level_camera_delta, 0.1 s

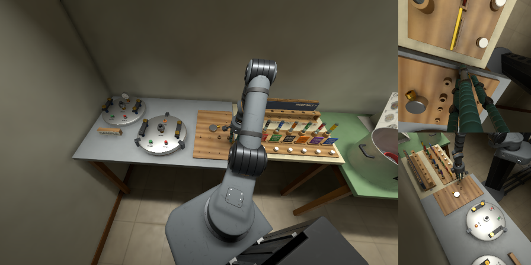R 224 802 566, 0 100 0, 83 0 -56, 36. Base. Head -28 51. Camera 833, 0 78 63, 100 0 0

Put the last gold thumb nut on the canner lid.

R500502500500500500500 B500500500
